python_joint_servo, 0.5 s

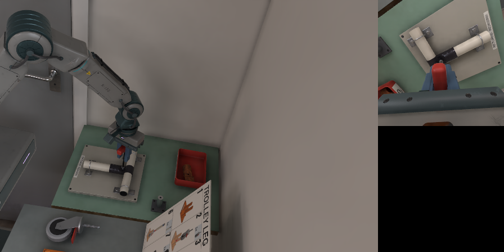R joints -10 28 15 112 -9 41 -39, 489 173 105, -1 1 -100, -93 36 1, 17. Torso joints 498. Base. Camera 622 -705 1041, 5 76 -65, 98 10 19
arm.servo_j([-0.171, 0.489, 0.257, 1.956, -0.165, 0.723, -0.683])
arm.gripper.move(0.017)
torso.move(0.498)
base.move(0.000, 0.000, 0.000)

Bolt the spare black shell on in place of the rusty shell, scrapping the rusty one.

arm.servo_j([-0.416, 0.475, -0.029, 1.966, 0.029, 0.701, 0.326])
arm.gripper.move(0.000)
